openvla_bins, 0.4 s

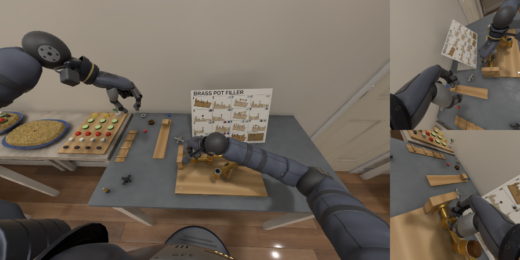R -3 116 605, 0 68 74, -55 -62 56, 13, tips 15 32 124, 24 60 125, 6 61 125, -10 43 56, -22 42 51. L -231 -79 465, 0 68 74, -81 43 -39, 22, tips 15 -28 125, 23 -65 126, 6 -65 125, -10 -40 66, -21 -39 59. Base. Camera 610, 0 -68 -74

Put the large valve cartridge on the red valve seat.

129 125 124 128 128 128 46 128 124 129 128 131 128 128 131 129 128 128 128 128 128 128 128 128 128 128 128 128 59 128 128 128 128 128 128 128 128 128 128 128 128 128 128 128 128 128 128
